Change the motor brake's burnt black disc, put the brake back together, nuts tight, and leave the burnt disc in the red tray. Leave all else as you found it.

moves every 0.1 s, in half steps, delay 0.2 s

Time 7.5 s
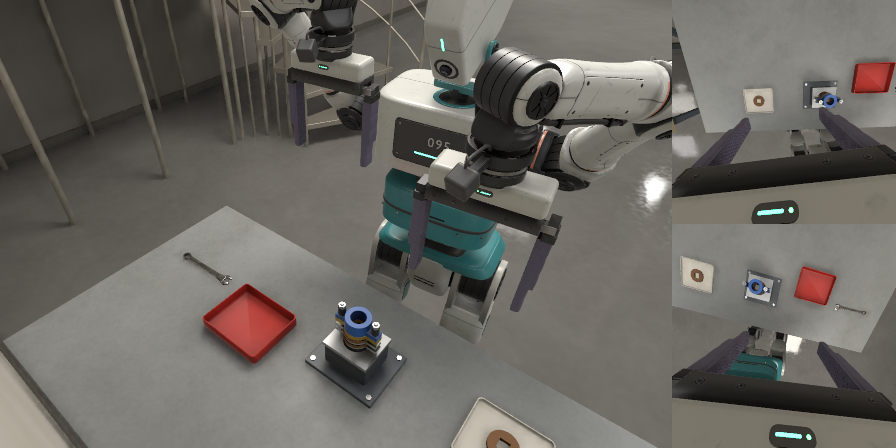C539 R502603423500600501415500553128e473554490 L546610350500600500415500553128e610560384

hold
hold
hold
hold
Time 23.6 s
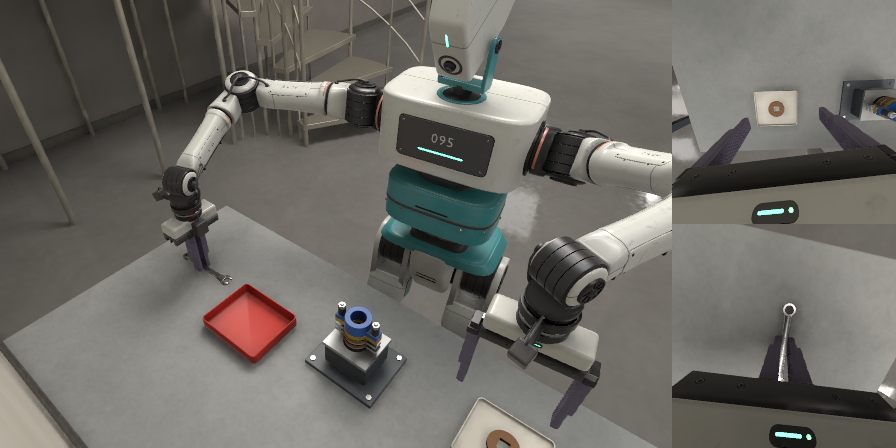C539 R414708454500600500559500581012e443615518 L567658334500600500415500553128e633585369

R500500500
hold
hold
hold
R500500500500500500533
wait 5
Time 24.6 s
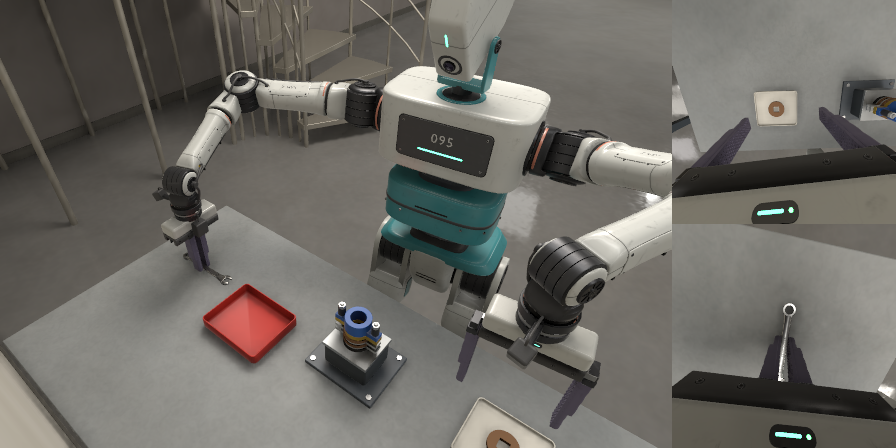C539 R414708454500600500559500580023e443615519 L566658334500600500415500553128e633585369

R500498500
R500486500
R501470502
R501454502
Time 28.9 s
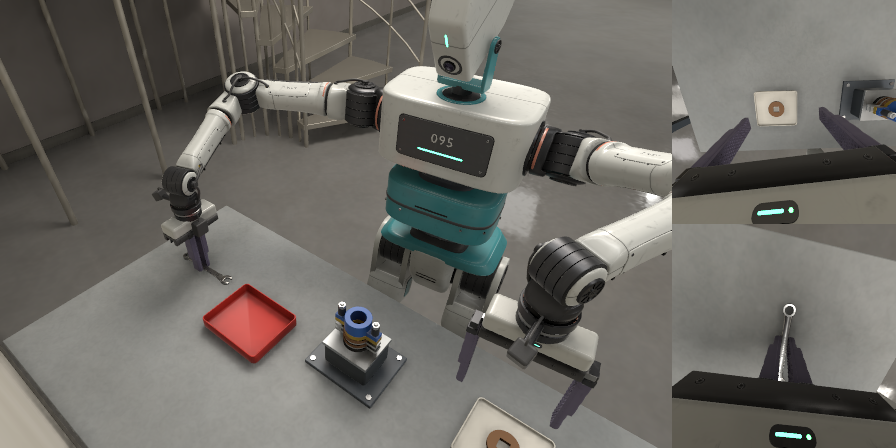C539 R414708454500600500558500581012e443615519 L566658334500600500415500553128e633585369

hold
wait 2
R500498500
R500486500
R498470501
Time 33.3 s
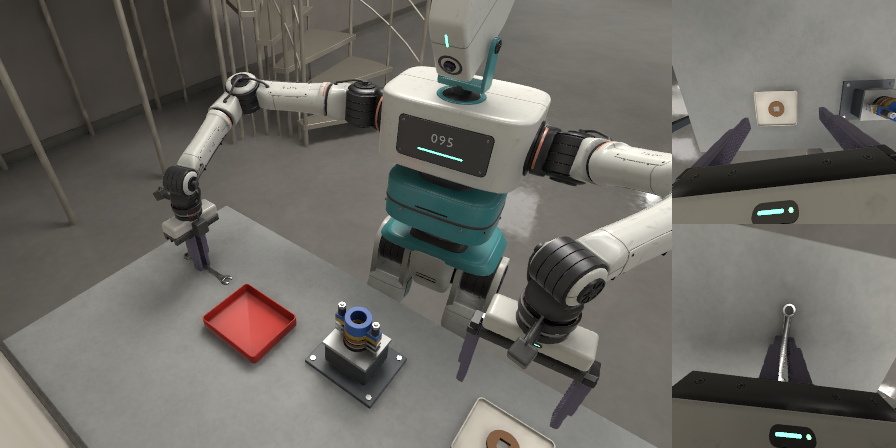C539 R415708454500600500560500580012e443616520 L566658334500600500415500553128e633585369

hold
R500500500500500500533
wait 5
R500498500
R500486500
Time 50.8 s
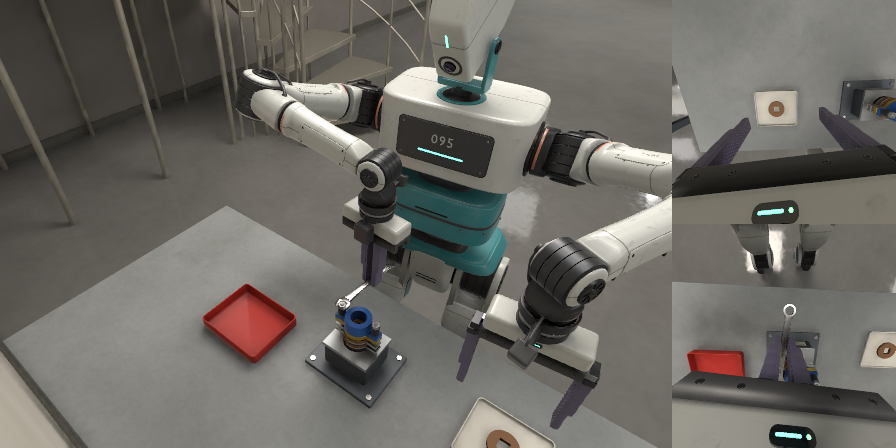C539 R521670406501600500574499432012e464590454 L567658334500600500415500553128e633585369

R479500513501472502500
R479500513501472502500
R478500511501472502500
R478500509501474502500
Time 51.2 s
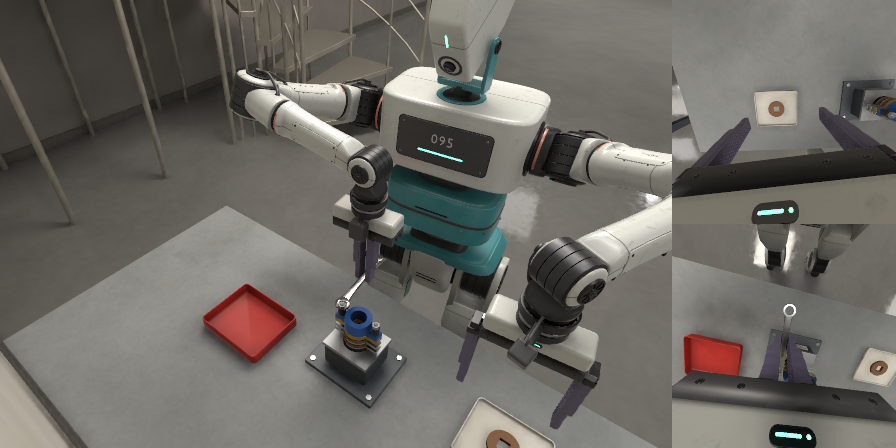C539 R517670409501600500585499448012e461591458 L567658334500600500415500553128e633585369

R480500509501474502500
R479500507501476502500
R481500506501478502500
R491500503501490502500
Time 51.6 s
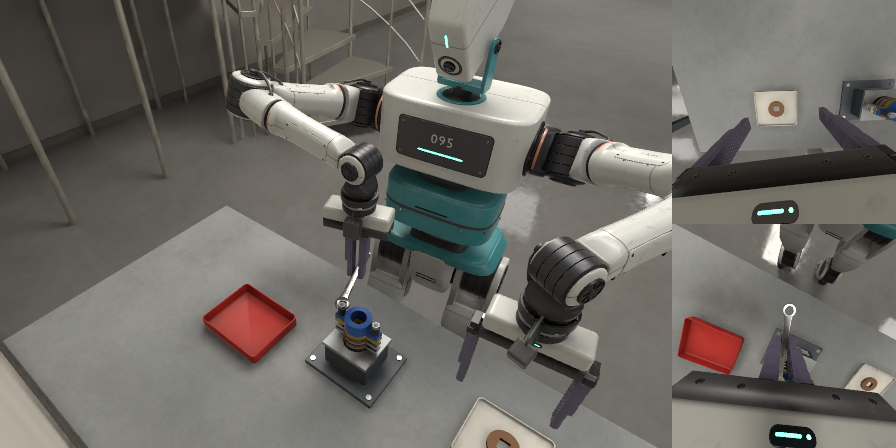C539 R513670411501600500594499466012e458593461 L566658334500600500415500553128e633585369

R502500499501504502500
hold
hold
hold
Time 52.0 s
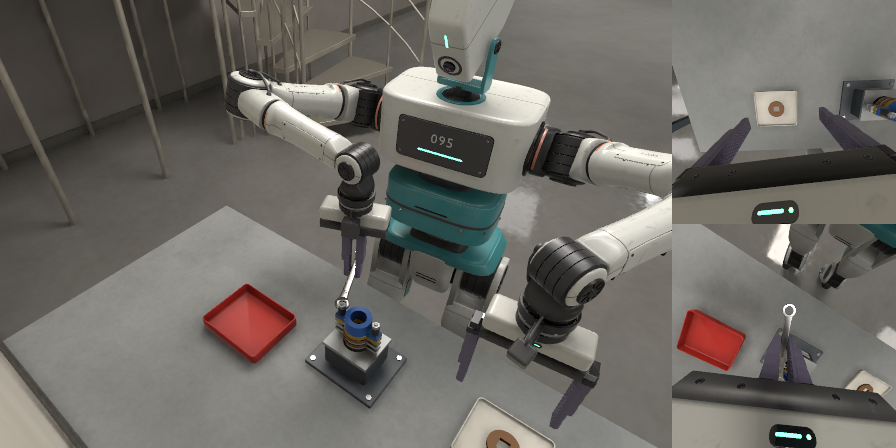C539 R512670411500600500596501471012e457593462 L566658334500600500415500553128e633585369

R501498516 L481502519500506500460
R499492536 L460506539500514500460
R491474541499496498500e485482537 L437508559500522500460
R474462536500492500500 L423510572500526500500
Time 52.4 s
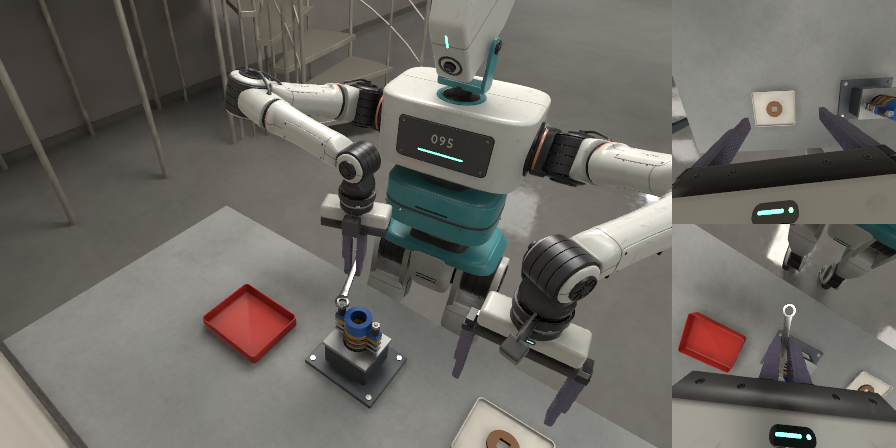C539 R512670414499600500595501470012e457593463 L564658337500600500417500556128e632585369

R439474537500480500500 L416512578500528500460e439490501
R406498540502466499500 L417514580500528500460e434490505
R392518542502462499500 L415512581501528502460e430494506
R392528542501462502500 L415512581501530502460e427498509
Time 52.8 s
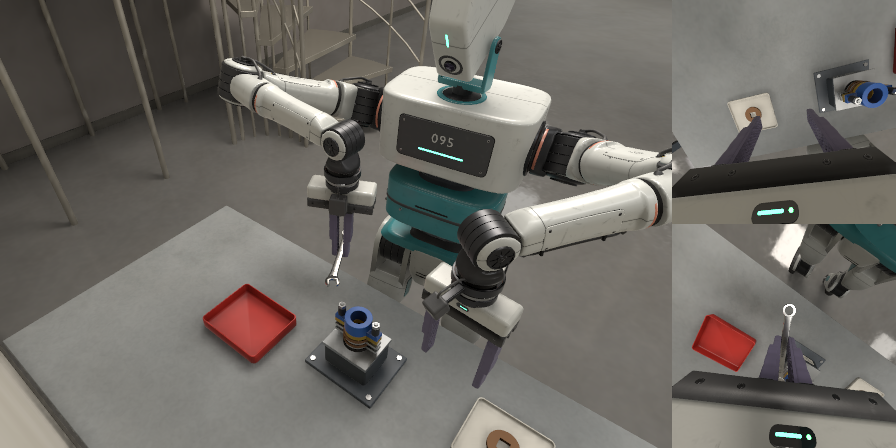C539 R502664422500600499598500482012e451591474 L547661352500600500430500571074e622583368

R396534541501462502500 L418512578501528502477e424502513
R397536539501462502500 L423510574500526500500e425504516
R396536537501462502500 L439508558500522500500e440504516
R397536539501462502500 L457506542501516502500e460504511
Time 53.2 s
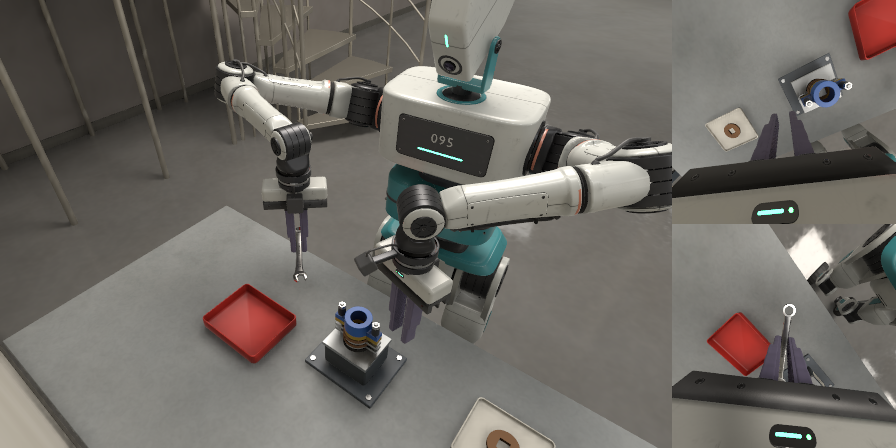C539 R479671431501600500599499510012e443600495 L529663370500600500446500584021e605583370

R397534539501462502500 L477504520
R397534539501462502500
R397536539499462503500 L500500500
R397536539499462503500
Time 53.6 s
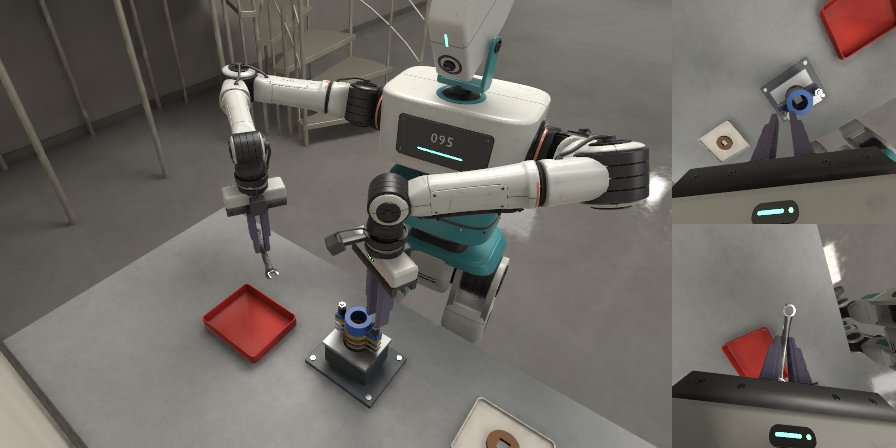C539 R456679439500600500593499538012e442607511 L521664377500600500455500589021e595583373

R397536539501462502500
R397534539501462502500
R397536539501462502500
R403540537501464502500
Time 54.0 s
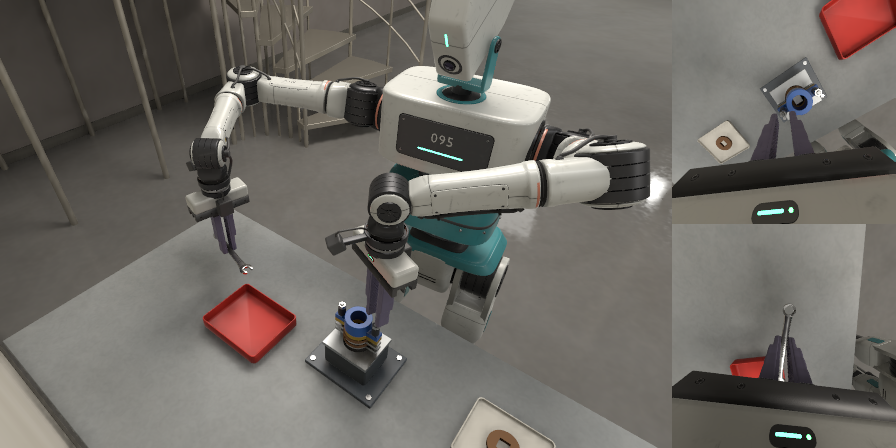C539 R434687448500600500578500562012e444612521 L521664377500600500454500589021e595583373

R429554526498474501500
R461566515499486503500e497506491 Le500502500
R485562505501494502500
R496546499
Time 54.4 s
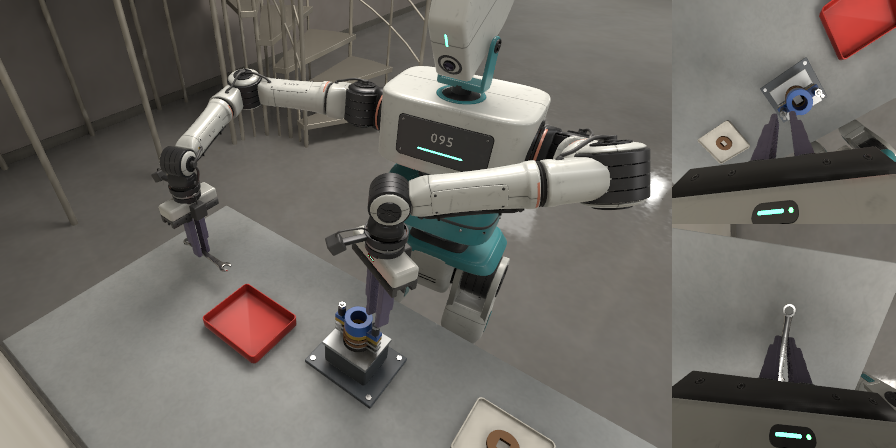C539 R416697455501600500563500578012e444615523 L521664377500600500454500589021e596583373

R502534499
R502524499
R501512497
hold
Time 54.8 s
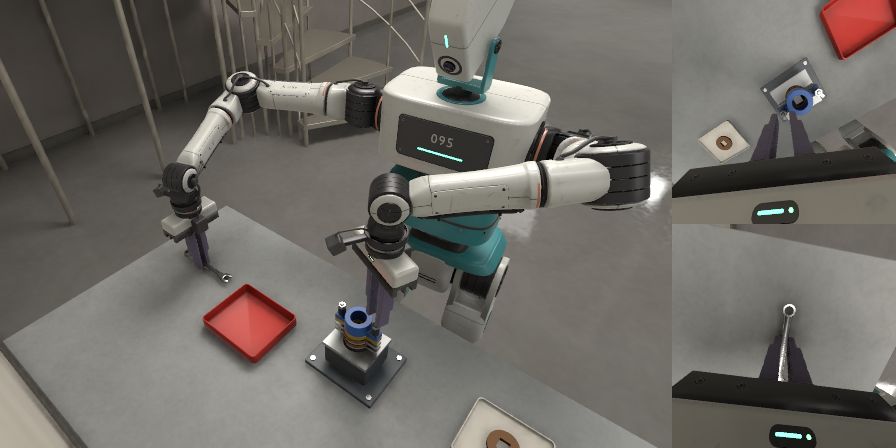C539 R415707455500600500561500579012e443616520 L521664377500600500454500589021e596584373

R500500500
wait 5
R500500500500498500523
hold
hold
hold
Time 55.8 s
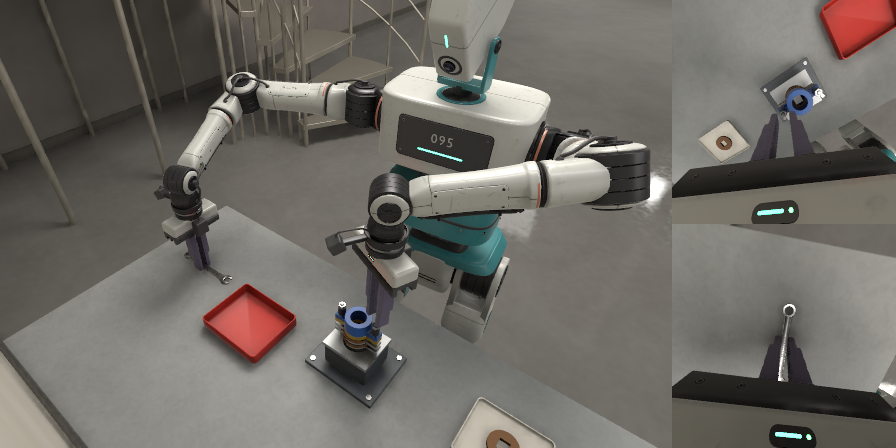C539 R415708455500600500561500579012e443616520 L521664377500600500454500589021e596584373

hold
hold
hold
hold
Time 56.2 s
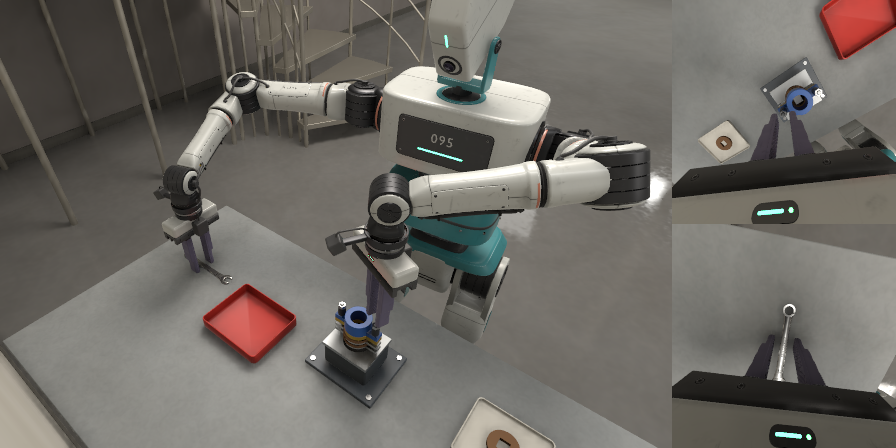C539 R415708455500600500561500579035e443616520 L521664377500600500454500589021e596584373

R500490500
R500474500
R500458500 L499506498
R500446500 L499516496501502497500
R500446500 L499526496
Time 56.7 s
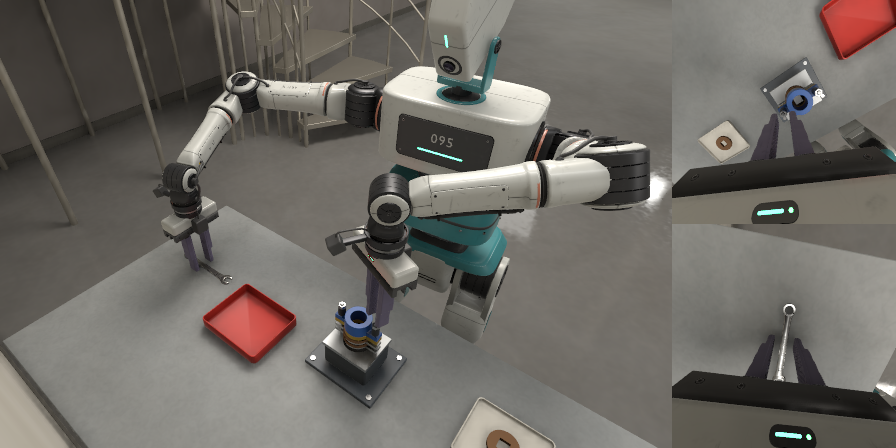C539 R415706455500600500561500580035e443616521 L521664377500600500454500589021e596584373

R500456500 L499528498
R500472500 L500520500
hold
hold
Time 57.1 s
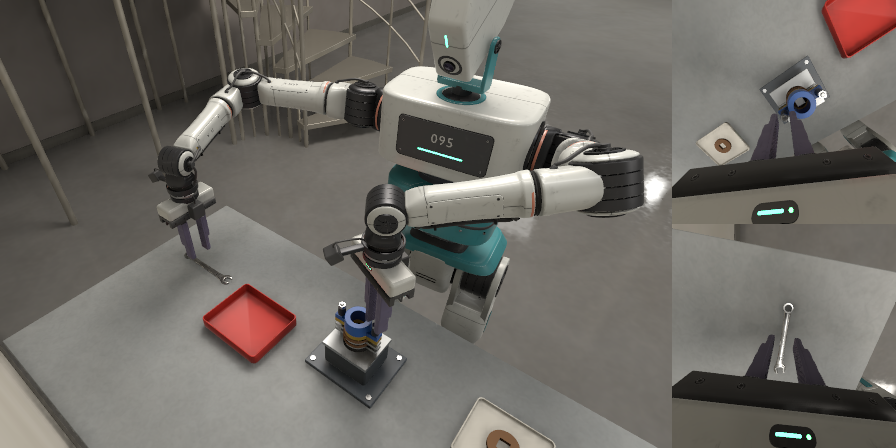C539 R415695455500600500561500579035e444614523 L521669376501600501455500589021e594586372

hold
L500500500500500500479
hold
hold
hold
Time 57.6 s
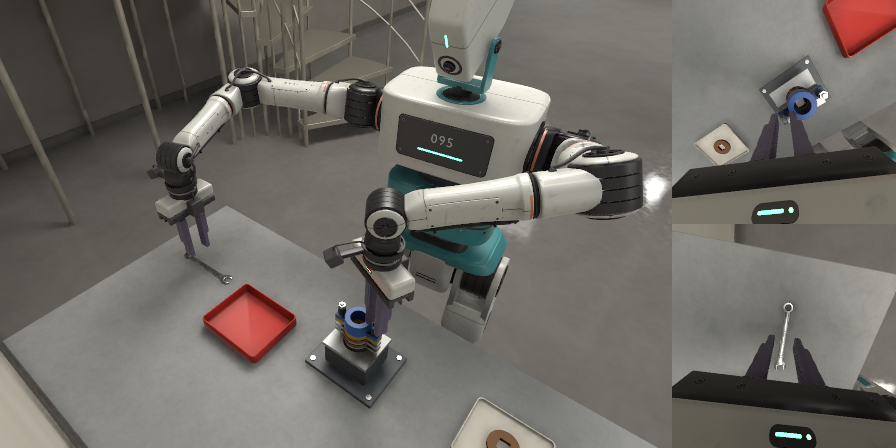C539 R415693455500600500561500579035e444614523 L521670376501600500455500589021e594587372

hold
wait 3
L499500498500452500500e500486506
L500500500500404500500
L500500500498386501500
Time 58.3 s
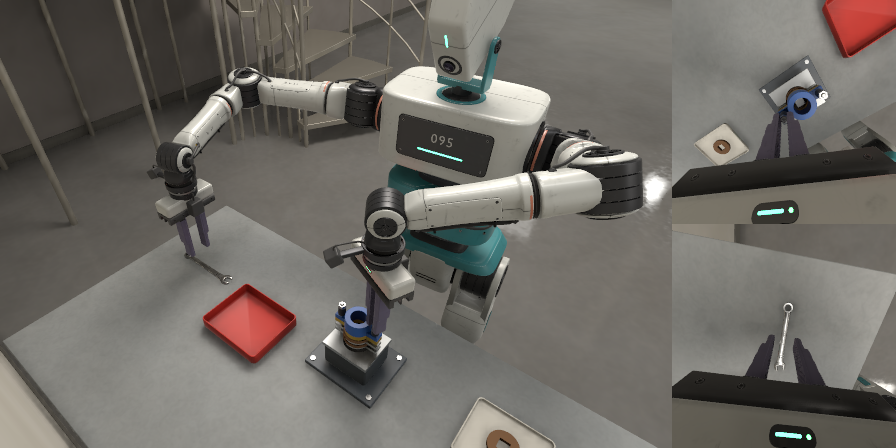C539 R415693455500600500561500579035e444614523 L521670377501600500455500589012e594587372

R500500500 L500500500498384501500e495474516
L500500500500384500500
L500500500500384500500e492472520
L500500500500384500500
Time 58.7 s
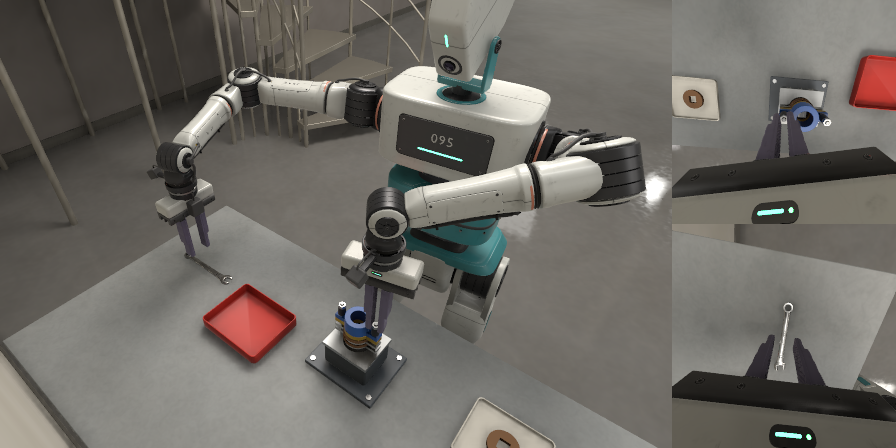C539 R415693455500600500561500579035e444614523 L521670377500600500405500532012e593582375

L500500500500384500500
L500500500500384500500
L500500500500384500500e494486513
L499500498500384500500e499496503
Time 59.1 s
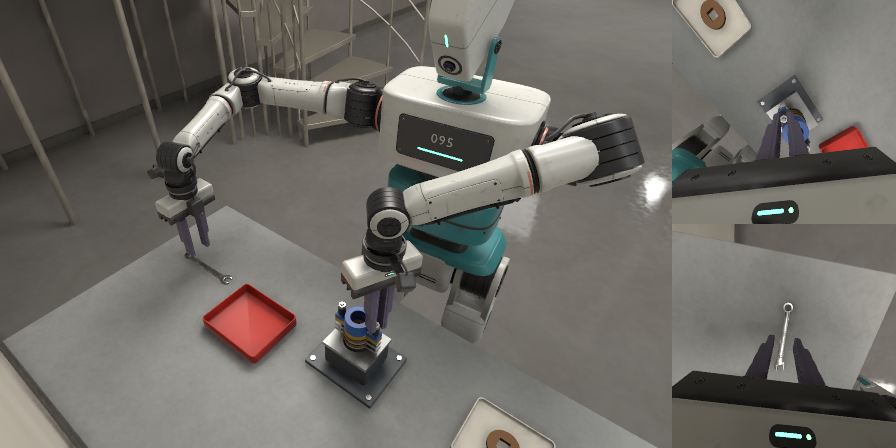C539 R415693455500600500561500579035e444614523 L521670377500600500414500448012e592576379

L499500498500384500500e499498503
L499500498500384500500e499496503
L499500498500384500500e500500500
L499500498500384500500e501502497
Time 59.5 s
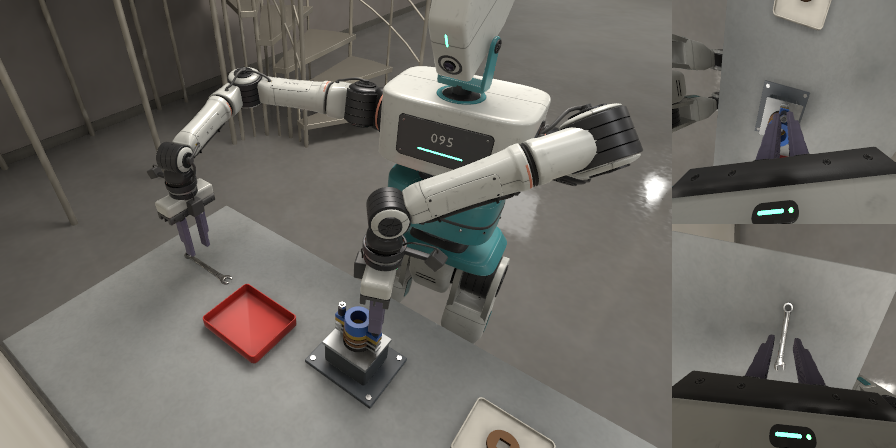C539 R415693455500600500561500579035e444614523 L521670377500600500485500401012e591574380

L499500498500386500500e499500503
L499500498500386500500e499498503
L499500498500384500500e498500501
L499500498500384500500e498498501
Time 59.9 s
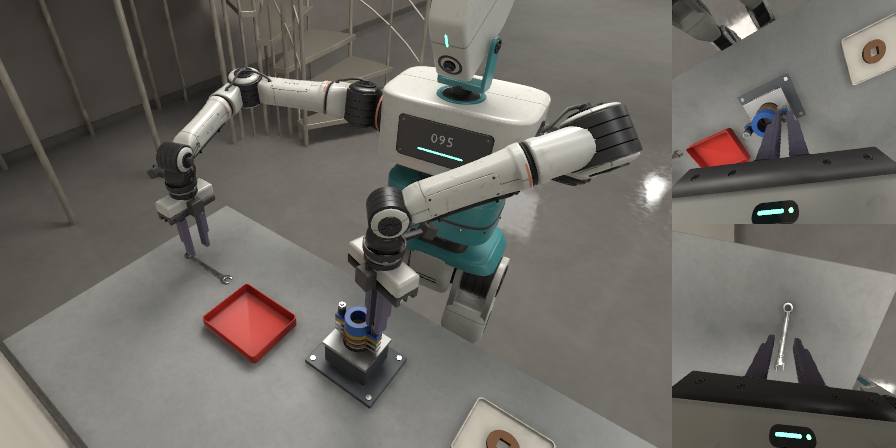C539 R415693455500600500561500579035e444614523 L521670377500600500565500424012e591574381

L500500500500384500500e499502498
L500500500500384500500e499502498
L500500500500384500500e497500503
L500500500500384500500e497500503
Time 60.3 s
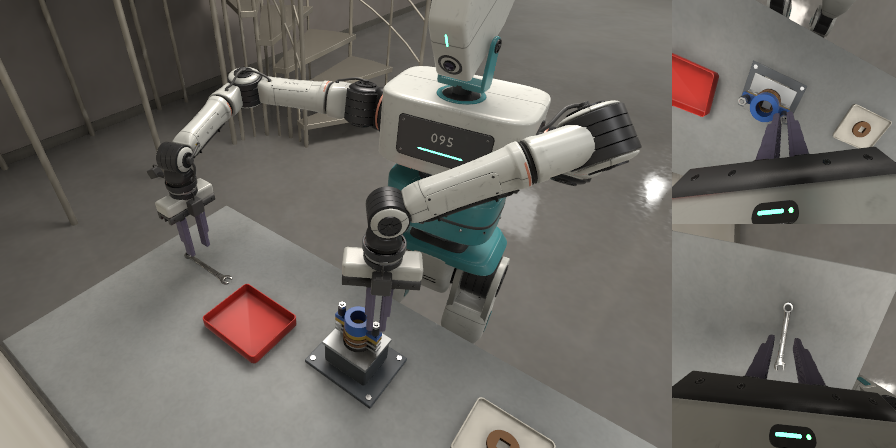C539 R415693455500600500561500579035e444614523 L521670377500600500600500501012e591574381

L500500500500394500510e497498503
L500500500500434500509
L500500500500476500500
hold
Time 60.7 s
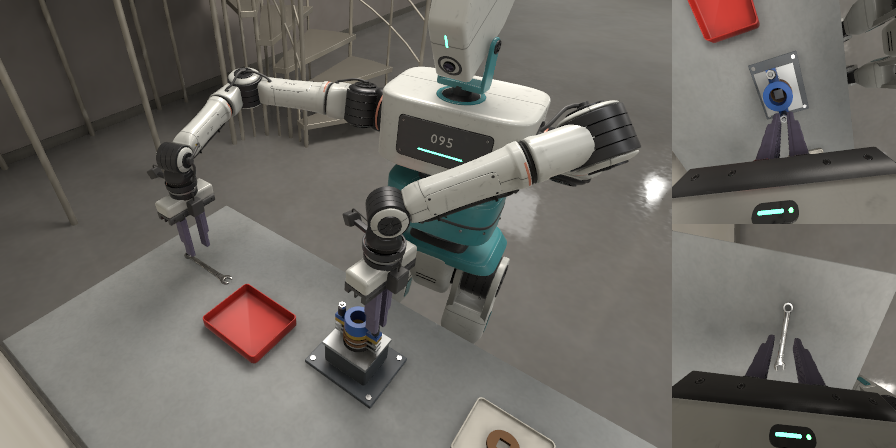C539 R415693455500600500561500579035e444614523 L521670377500600500565500576012e591574381

hold
hold
hold
hold
L500500500499548498500
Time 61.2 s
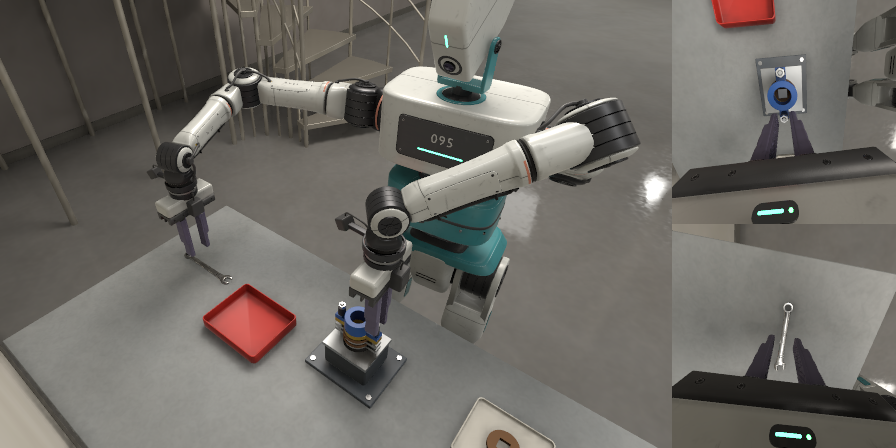C539 R415693455500600500561500579035e444614523 L521670377500600500557500582021e590573382

L500500500500596500500
L499500498500614500500
L500502500500616500500
L500502500500616500500
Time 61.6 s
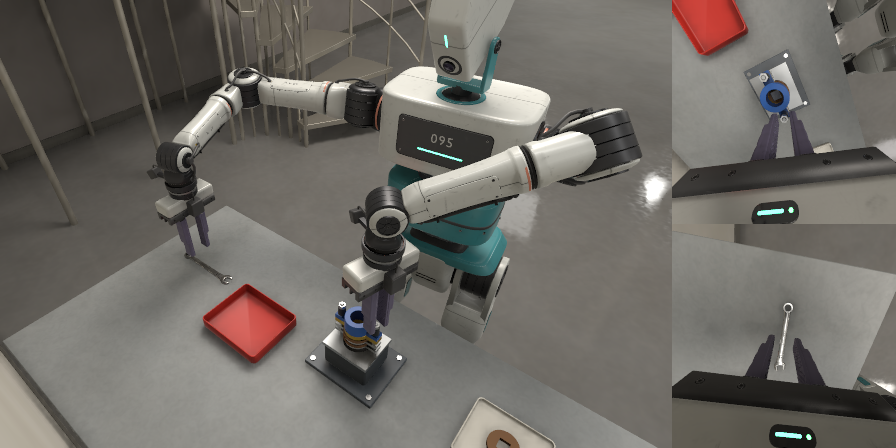C539 R415693455500600500561500579035e444614523 L521670376500600500587500548021e591576379

L500500500500616500500
L500500500500616500500
L500500500500616500500e506520487
L500500500500616500500
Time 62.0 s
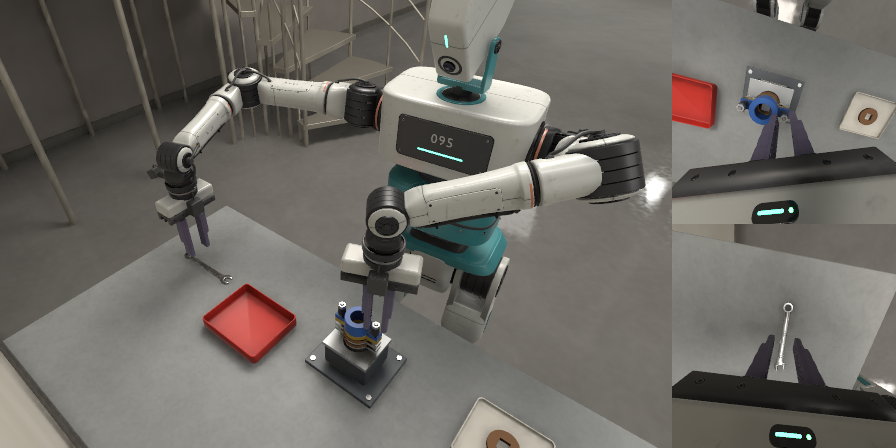C539 R415693455500600500561500579035e444614523 L521670376500600500593500464021e593582375

L500500500500614500500
L500502500500614500500
L498500501500616500500
L500500500500616500500e504516492
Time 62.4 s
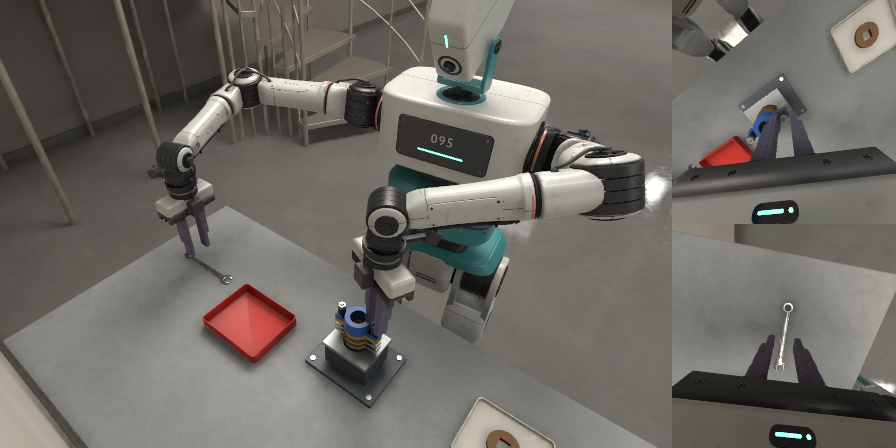C539 R415693455500600500561500579035e444614523 L521670376500600500533500405021e595587372

L500500500502616499500
L500500500500616500500
L500500500500616500500
L501500502500616500500e503512495
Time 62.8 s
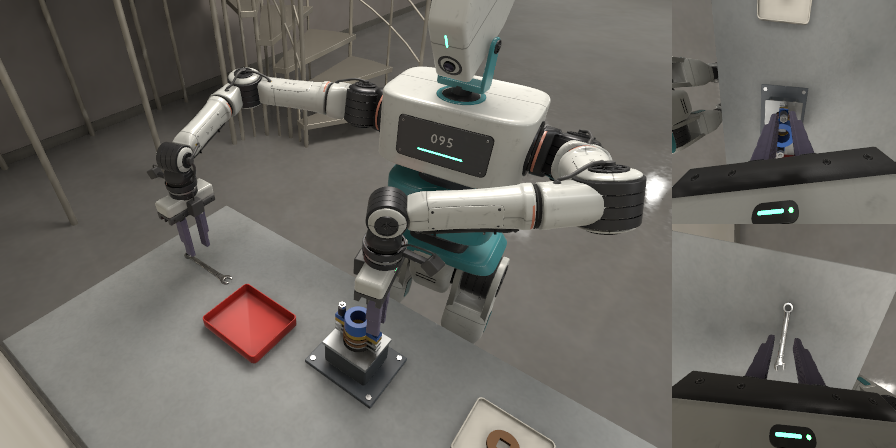C539 R415693455500600500561500579035e444614523 L521670376500600500448500414021e595591370

L500500500500616500500
L500500500500616500500
L500502500500614500500
L500500500500614500500
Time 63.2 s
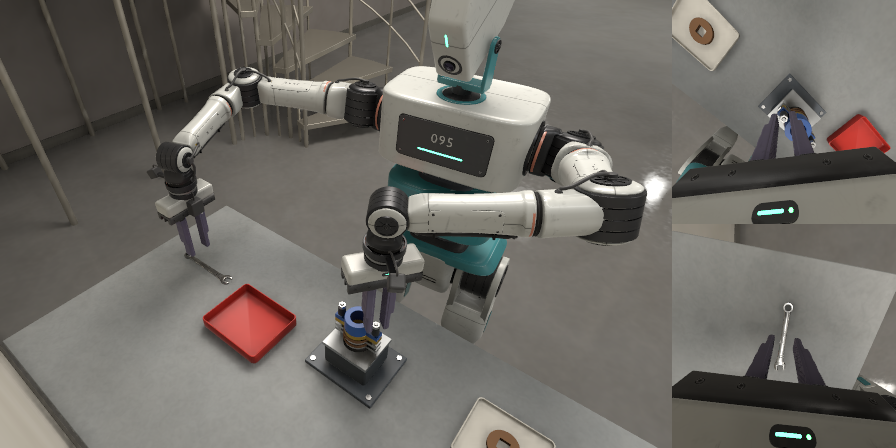C539 R415693455500600500561500579035e444614523 L521670377499600500401500485021e596595368

L500500500499616498500
L500500500499616498500e496510499
L500500500500608500479
L500500500500568500500
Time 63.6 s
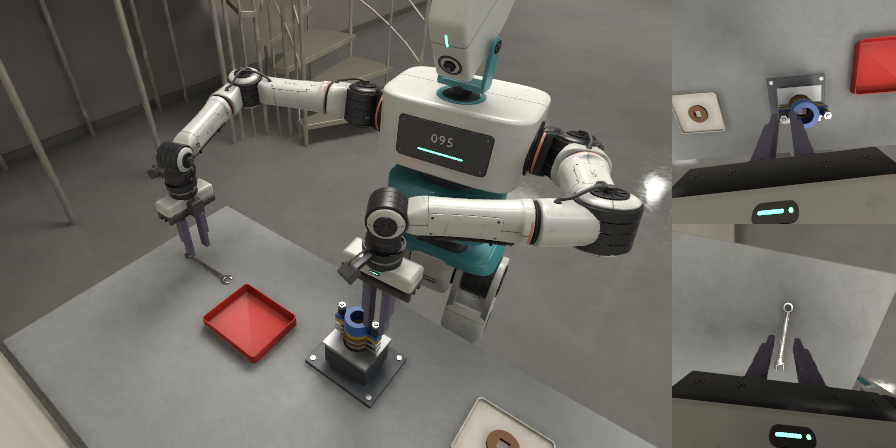C539 R415693455500600500561500579035e444614523 L521670377500600500425500566021e596599367

L500502500500524500500
hold
L500500500
hold
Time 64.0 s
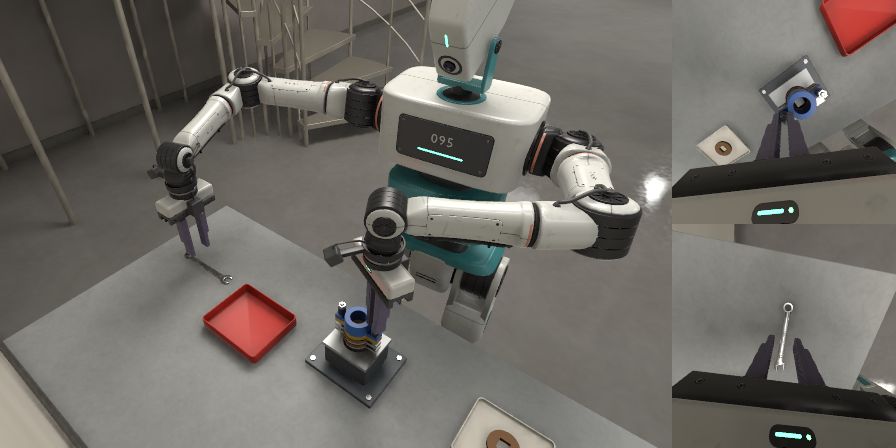C539 R415693455500600500561500579035e444614523 L521670377500600500457500590012e595600367

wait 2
L500500500500452500500
L500500500500404500500e501484504
L500500500500388500500
L500500500500388500500
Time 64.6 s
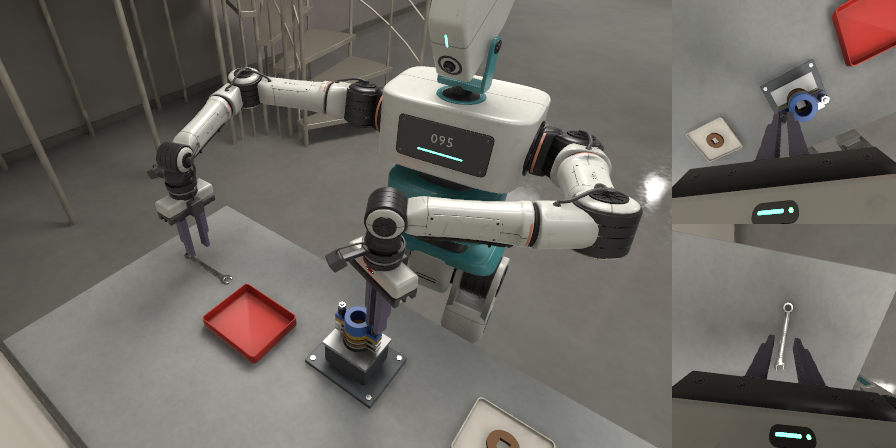C539 R415693455500600500561500579035e444614523 L521670377500600501436500577012e595600367

L500500500500386500500
L500500500500386500500
L500500500500386500500e497482505
L500500500500386500500
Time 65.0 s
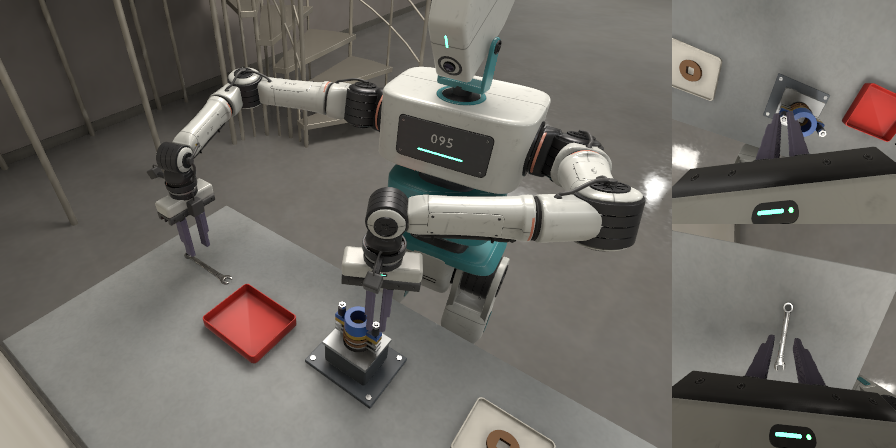C539 R415693455500600500561500579035e444614523 L521670377500600501400500503012e596597368

L500500500500386500500
L500500500500386500500
L500500500500384500500e499476509
L500500500500386500500
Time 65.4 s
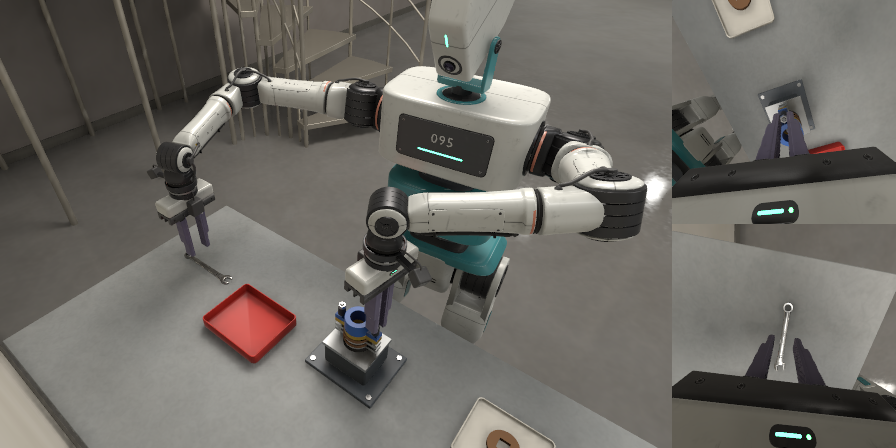C539 R415693455500600500561500579035e444614523 L521670377500600500433500426012e596593369

L498500501500386500500
L499500498500386500500
L499500498500386500500
L499500498500386500500e494476513
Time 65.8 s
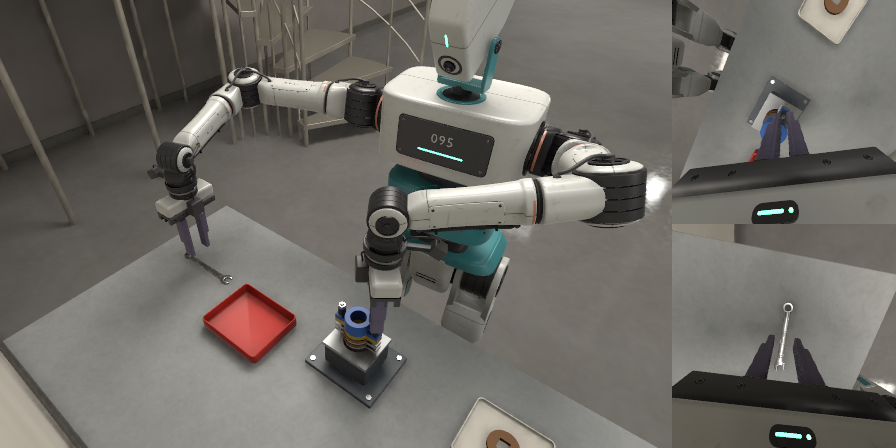C539 R415693455500600500561500579035e444614523 L521670377499600500512500401012e595589371

L499500498500386500500
L499500498500386500500
L499500498500386500500
L499500498499386498500e490472520
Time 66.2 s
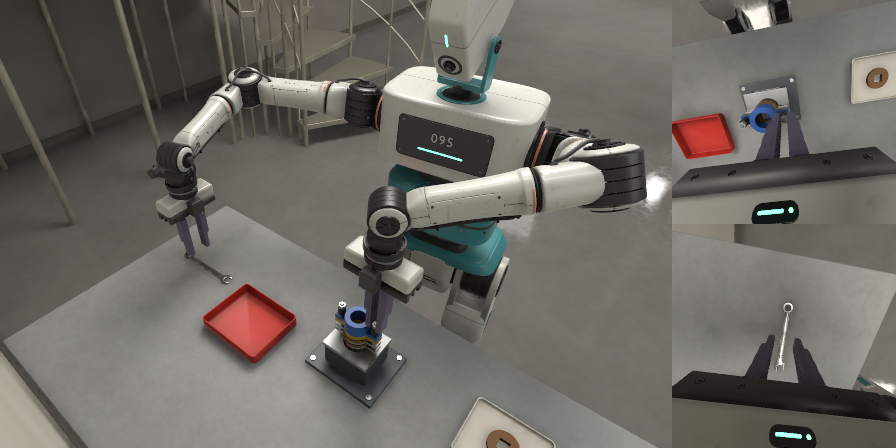C539 R415693455500600500561500579035e444614523 L521670377500600500583500444012e594584373

L499500498499386498500
L499500498499386498500
L499500498498386501500
L499500498498394501510
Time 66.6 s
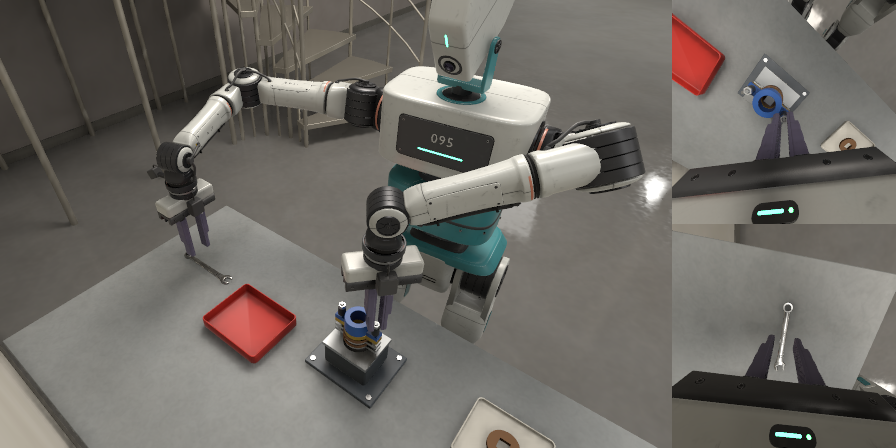C539 R415693455500600500561500579035e444614523 L521670377500600500596500527012e593579377

L499500498499434498509
L499500498499476498500
hold
hold
